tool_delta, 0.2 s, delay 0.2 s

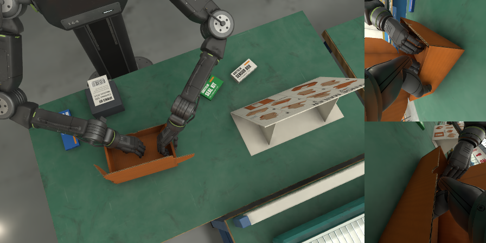R -184 1112 239, 5 96 -27, 100 -2 9, 40, tips 10 14 104, 17 67 105, 3 65 105, -10 66 102, -23 67 92. L -40 1085 239, 26 84 -48, 94 -11 31, 18, tips 9 -24 103, 16 -54 103, 3 -53 103, -10 -54 102, -23 -56 92. Base. Camera 1927, 0 95 30, 100 0 0

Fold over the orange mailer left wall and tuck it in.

R505498516501502500485t516504500i502497500m500500500r500500500l500500500 L503505510514501491484t507473490i501512497m500502500r500500500l500500500 B500500500
